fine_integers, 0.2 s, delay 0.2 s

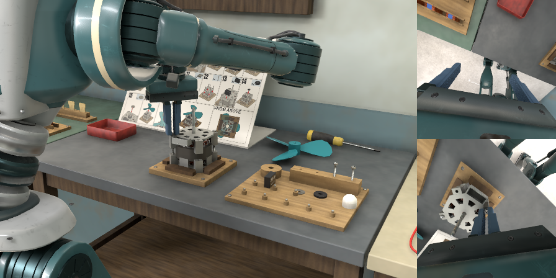R 349 -148 106, 1 0 -100, -65 76 -1, 8. L 320 200 244, 0 0 -100, 0 -100 0, 110. Base. Camera -601 -594 435, 89 33 -32, 35 -93 1
34939,-14769,10561,-10793,29461,-91,754,32031,20019,24441,31414,4,-7,11000,0,0,0

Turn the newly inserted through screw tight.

34645,-14655,10562,-5980,30852,-111,2254,31980,19988,24471,31414,2,7,11000,-8,-5,-1
